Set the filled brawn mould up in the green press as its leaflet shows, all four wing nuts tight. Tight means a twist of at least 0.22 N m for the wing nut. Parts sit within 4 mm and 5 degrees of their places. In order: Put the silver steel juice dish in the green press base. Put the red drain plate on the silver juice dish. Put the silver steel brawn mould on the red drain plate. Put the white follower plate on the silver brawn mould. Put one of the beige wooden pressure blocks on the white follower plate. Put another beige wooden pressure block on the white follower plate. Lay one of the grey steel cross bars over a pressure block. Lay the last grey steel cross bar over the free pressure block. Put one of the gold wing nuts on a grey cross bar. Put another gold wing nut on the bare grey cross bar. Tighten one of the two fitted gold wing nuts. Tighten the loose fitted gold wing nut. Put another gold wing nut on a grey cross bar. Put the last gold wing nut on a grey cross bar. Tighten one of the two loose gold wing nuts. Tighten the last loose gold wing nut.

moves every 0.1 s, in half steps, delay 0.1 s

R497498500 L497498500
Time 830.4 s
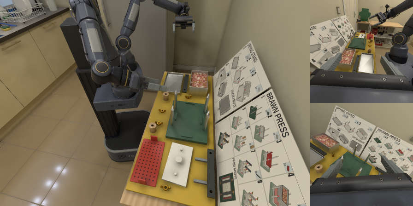C544 R502600378592537511526461412110e425539434 L540598509490528405401503511110e473553565

B499497498
B498488492
B495476484
B492464477
B490455470
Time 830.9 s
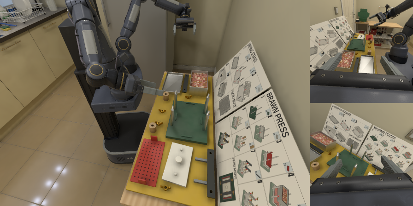C544 R498600368593537507523461411110e423539429 L540599499487528405401503515110e474552558

B489448465
B487442461
R499500499 B486439459
B485438458
B486439459
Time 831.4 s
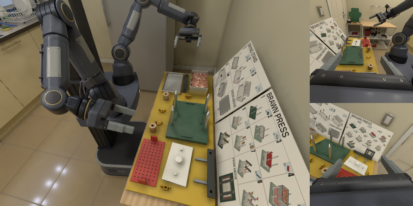C544 R476600328593537494510461408110e411539401 L536598451473528408404503529110e479552522

B487443462
B488448466
B491458472
B493466477
B496478485
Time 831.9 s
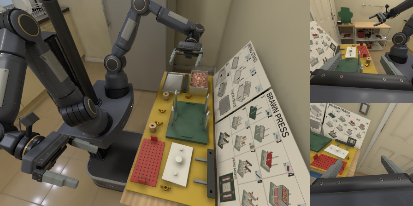C544 R451600294591537483498461408110e395539373 L526598408462528412409503541110e479552484

B498489493
hold
hold
hold
hold
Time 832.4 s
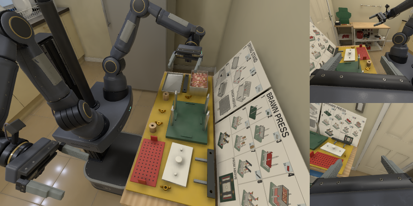C544 R447600290591537481496461408110e392539368 L525598403460528413409503542110e479552476

R497496501 L497496501
R499486502e500488500 L499486502e500488500
R497470501e500470500 L499470502e500470500
R497458501e500460500 L497456501e500460500
R497448501e498460506 L497448501e497456501
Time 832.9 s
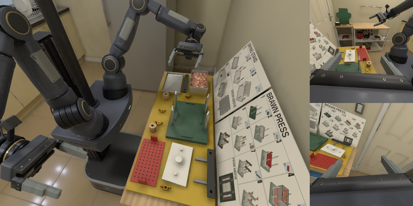C544 R447596290591537481496461408110e392536368 L525594403460528413409503542110e479549476

R497450501e500460504 L497450501e497458501
R497456501e499460502 L497456501e500460500
R498458499e500460500 L497460501e500460500
R498460499e500460500 L497460501e500460500
R499460502e501458498 L497460501e500460500
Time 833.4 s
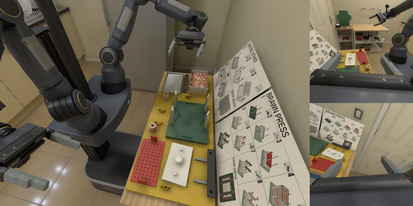C544 R447583289591537481496461408110e392525369 L524581403460528413409503542110e478538476

R499468502e502458494 L499468502e503462499
R497482501e501468491 L500482500e506472499
hold
L497500501
hold
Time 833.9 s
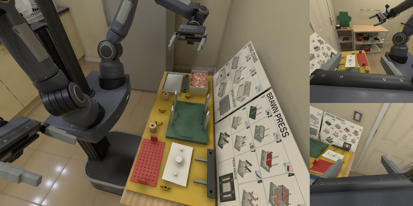C544 R447578290591537481496461408110e392516368 L525576402460528413409503542110e479530476

hold
hold
E512501
E538504
E571508
E602512
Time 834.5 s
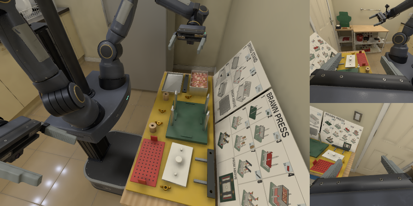C544 R447578290591537481496461408110e392516368 L525576403460528413409503542110e479530476

E620514
E622514
E606512
E574509
hold
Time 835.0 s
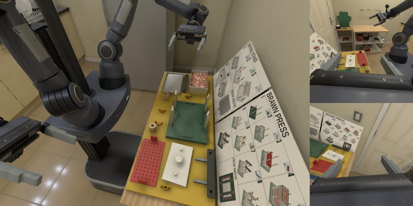C544 R447578290591537481496461408110e392516368 L525576403460528413409503542110e479530476

hold
hold
hold
hold
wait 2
R509518504502494500500 L500514516502494500500
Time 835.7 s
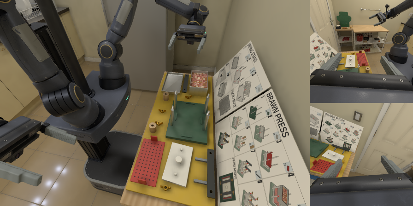C544 R447578290591537481496461408110e392516368 L525576403460528413409503542110e479530476

R520540508504488501500 L501530533506488499500
R527554512507478504500 L504542542511478495500
R530556516508468506460 L506544544515472494460
R530562516510464506460 L507548548518468496460
R530562514510464506460 L507548548518466496460
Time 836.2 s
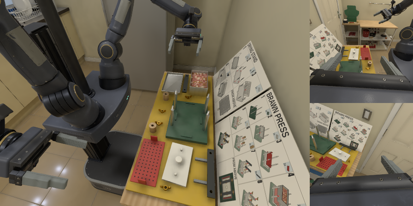C544 R453588292592540498513465407110e394516354 L526585411474535410404503528110e473528480

R530560516508464508460 L507548550518466498500
R528558516508466508468 L507546550518468500460
R528560516506466509500 L508548552518468500460
R528562516506464509500 L506550554519466502461
R526560516506464509500 L506548552517466502500
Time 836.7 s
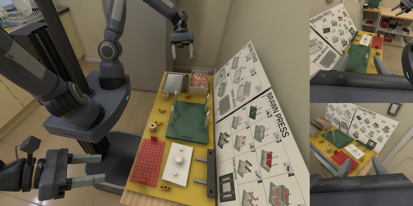C544 R462605296584545531545475414060e404520328 L529598424503550414400502498070e463524483

R526560515505466511500 L506546552517466504500
R525558513505466511500 L506546552517468504500
R525560513505466511500 L504548554518468506500
R525560513503466512500 L504548554516466509500
R524560513501466512500 L504548554516466507500
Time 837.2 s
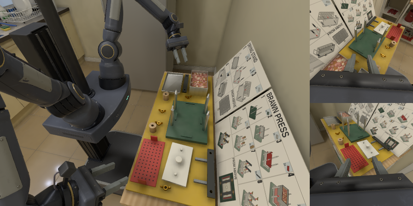C544 R469621299566550556571484431060e418530310 L531610437525563426405502470032e457522484

R524558513500466510500 L502546555516468507500
R524560513500466510500 L500546555514466509500
R523560511499466513500 L502546555515466511500
R523558509499466513500 L502548555515466513500
R520550508498472509500 L502546553513468511500
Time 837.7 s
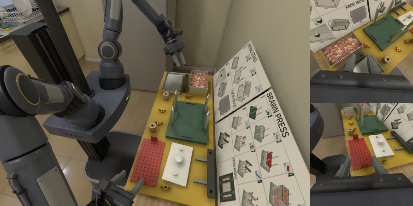C544 R477639303535555576592495462060e434544299 L532625453541576449421501439032e456522484

R516540507497478507500 L499546556511466514500
R507522504499488504500 L499548556511466514500
L499546556511468514500
L499548556509466514500
L498546554508466515500
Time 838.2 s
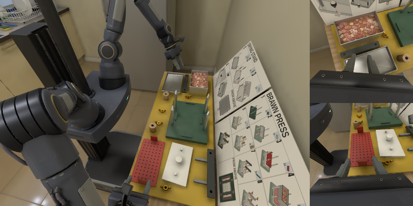C544 R480648304518557580597500478060e443553296 L533638468543586472444500417032e463524483

L498546554508466517500
L498544552508468517500
L496540546505470513500
L496530538503476512500
L497516523
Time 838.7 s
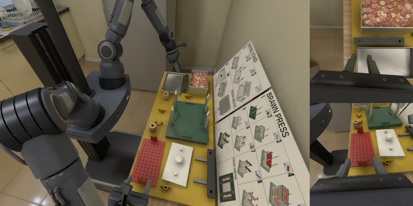C544 R480648304519557580597500477060e443553296 L533649481536593488469500405032e475528478

L497504507502496501500
L499500502
L498500500500500500500
hold
hold
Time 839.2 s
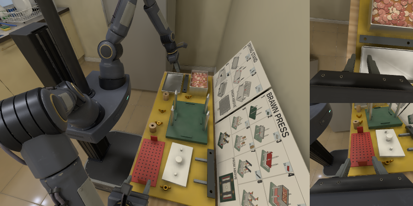C544 R480648304519557580597500477060e442552296 L533653485533594493478501403032e478529476

hold
hold
L498498500
R499496502
hold
R498498500
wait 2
L502516500
L506534499
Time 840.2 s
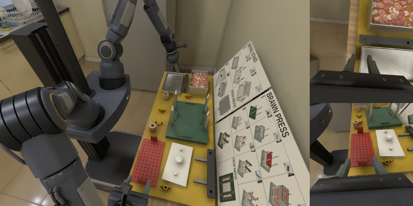C544 R480648304519557580597500477060e442552296 L533653484533594493477500403032e477529476

L506538499
L504532499
L500520500
hold
hold
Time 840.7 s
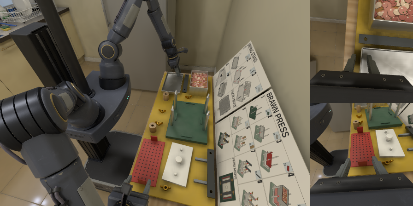C544 R480648304519557580597500477060e442552296 L534661484533594492477500403032e483534480

L498498500500500498468
hold
hold
hold
hold
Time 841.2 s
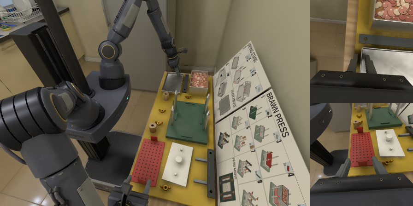C544 R480648304519557580597500477060e442552296 L534661484534594492477500403014e483534482

hold
hold
hold
L498478500
L500454498
L503432493
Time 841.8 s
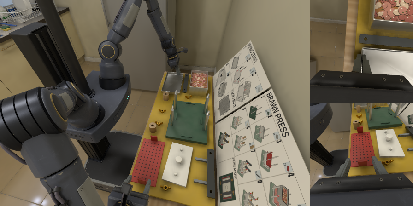C544 R480648304519557580597500477060e442552296 L534660484534594493477501403003e482533480

L507424486
L519430469498500500500
L532446452
L545464436
L554472424498500500500
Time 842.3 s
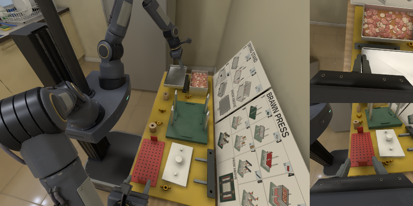C544 R480648304519557580597500477060e442552296 L539642477534594492477500403003e474525465

L557476417
L554476414
L547480411
L536486407496500501500
L517494404
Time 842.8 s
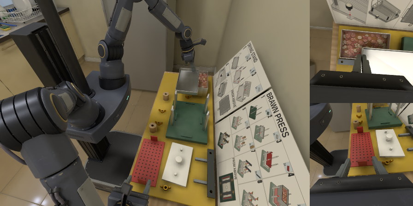C544 R480648304519557580597500477060e442552296 L553636454534594493478500403003e477527445

L497500400
L483504399
L477508401
L476510405
L476512405
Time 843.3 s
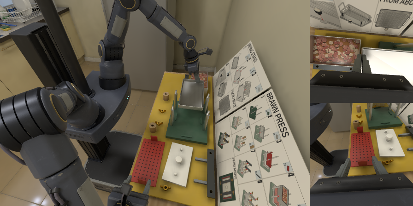C544 R480648303519557580597500477060e442552296 L553637426534594492478500403003e473530427

L478520415496502501500e481524437
L482530430e491530445
L488542456e504532456
L491548478
L495538495
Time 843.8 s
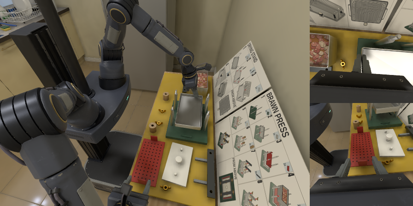C544 R480648303519557580597500477060e442552296 L548645405533594491477499403003e469538410

L498522500
L499510502
hold
hold
hold
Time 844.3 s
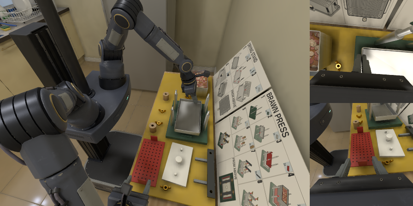C544 R480648303519557580597500477060e442552296 L547651404533594491477499403003e472540409

hold
R503512512498498499500 L497502505501498506500
R505526519 L498506509504498509500
R505532521 L499506506504500507500
R503534522 L500504502501500506500
R503530520 L501502496
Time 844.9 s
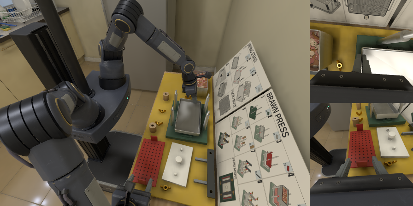C544 R481654307518557580598500478060e444554295 L547653405529596494478501403003e473543407

R502526516 L503500493
R500514510 L501502496495500497500
L498506500494500493500
R499498502 L497510503492498492500
L497510505492498494500
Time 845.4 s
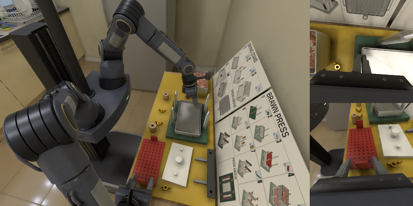C544 R482659309518557580598499478060e446557294 L548654404531595493478500403003e474544407

L497504505495500497500
L497500503498500499500
hold
R499498502500500500460
R499498502500500500460
R499498502500500500460
hold
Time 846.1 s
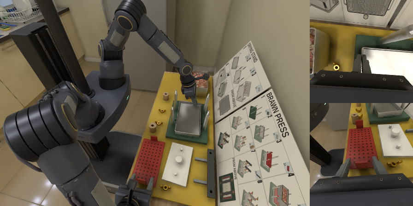C544 R482659309518557580598500478060e446558294 L548656405533594491478498402003e475542409

hold
R499498502498500500460
R499498502498500500468
hold
R499498502500500500500
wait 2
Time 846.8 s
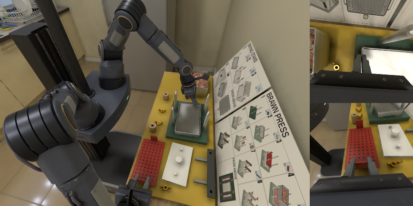C544 R482659309518558580598500478031e446557294 L547656405533594491478498402003e475542409

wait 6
L499502502500500498517
hold
hold
hold
L501502506500500500500
hold
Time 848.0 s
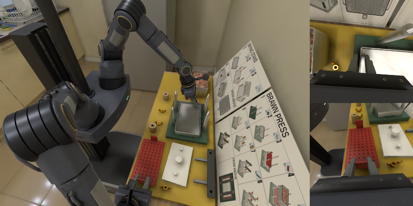C544 R482659309518558580598500478031e446557295 L547655404534594491478498403019e475542409

R499486504 L501492504500504500500
R499468502 L500474502500508498500
R505452503 L499456502500518498500
R515450505 L499452506500528498500
R537456508 L504460516500534498540
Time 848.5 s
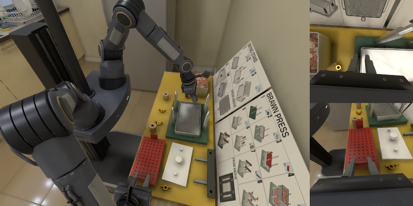C544 R482654309518558579598500478031e445553297 L548652404534594489473498404020e473539412

R564464512 L509470529500538498540
R584470516502500500500 L511480539500538498540
R594474517 L512488542500536498540
R594476523 L510492543498536499540
R593478536 L510494545498536499540
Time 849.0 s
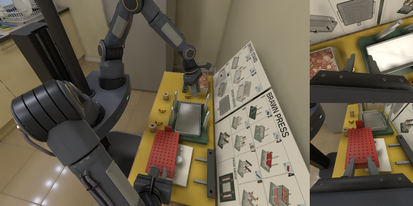C544 R498644312518558580598500478031e450552301 L550644411530593478443499418035e479532430

R582484553 L510496545500536498540
R574490569501500498500 L510496545500538498539
R556494583 L508496545498538499500
R538500594 L508498545498536499500
R525504599 L508498545500536498500
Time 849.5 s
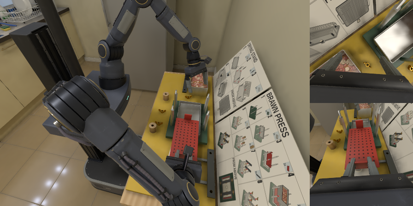C544 R522641327518557580598500478031e460554307 L553643424521592467416499445110e486533447

R519504600502500500500 L510498545500536500500
R512506598 L510498545498536500500
R512508596 L508500545498538499500
R512508577 L508500545498538499500
R510508551 L508498543498536500500
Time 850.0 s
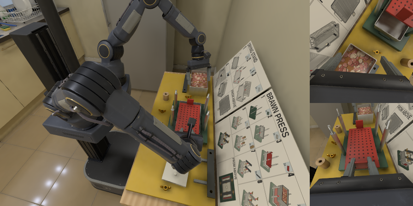C544 R528643354518557580598500478031e465552315 L556643436509592461402500478110e492537458

R507508529 L508498545498536500500
L508498543498536499500
L508498541498534499500
L507498537500530500500
R498498500 L504498528500522500500
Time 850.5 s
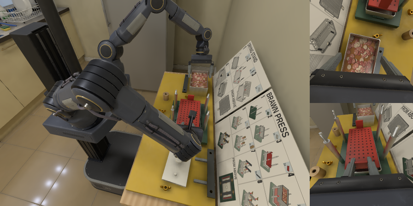C544 R530645362518557580598500478031e468552318 L559642447496591458400500509110e498544465

L501498512
L497498505500502500500
hold
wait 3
R498498499 L500498498
hold
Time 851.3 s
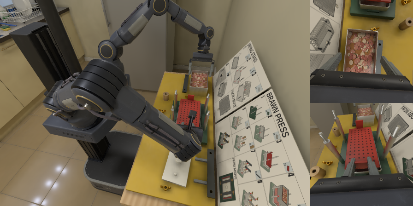C544 R530645362518557580598500478031e468552318 L560642452491591459402500522110e500547467

hold
R498498499
hold
R498500499 L498502499
R500504500 L497514497
R502510500500500500500 L497528497
R500516498 L497536497
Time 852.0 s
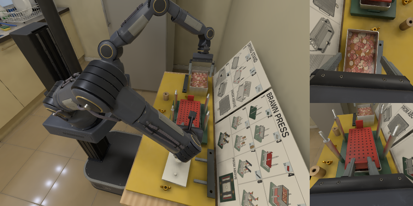C544 R530645361518557580598500478031e468553318 L560644451491591459402500522110e500547467

R498518499 L497536497500502498500
R498518500 L497532497
R498518500500500500500 L498526499
R498516500 L498516499
R498512500
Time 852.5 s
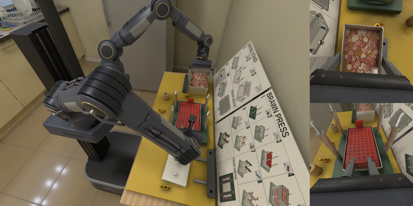C544 R531651361518557580598500478031e470556317 L560653450491591459403500523110e503552467

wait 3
L498498500500500500460
L498498500500500500460
L498498500500500500460
hold
L498498499500500500460
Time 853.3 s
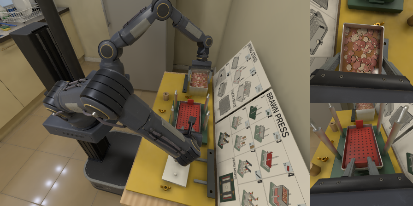C544 R531652361518557580598500478031e471558317 L560654450491591459403500523106e504552467

L498500499500500500490
L498500499500500500490
L498500500500500500490
hold
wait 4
R498500500500500500516
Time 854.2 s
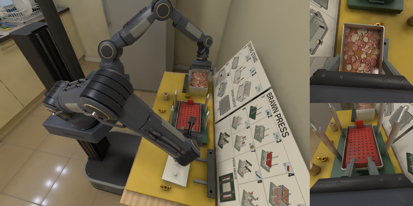C544 R531652361518557580598500478031e471558317 L560654450491591459403500523104e504552467

hold
hold
hold
R498500500
hold
R498496499 L498496499
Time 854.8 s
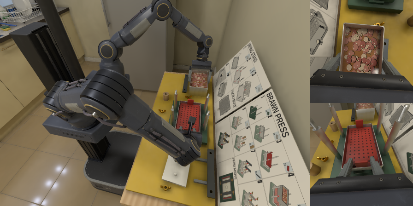C544 R531653361518557580598500478047e471558317 L560654450490591459403500523104e504552467

R494486485 L495480497
R488478466500500500506 L493460489
R474480442 L485438469
R465486422500502500500 L474424449
R463490410500504500500 L466424434
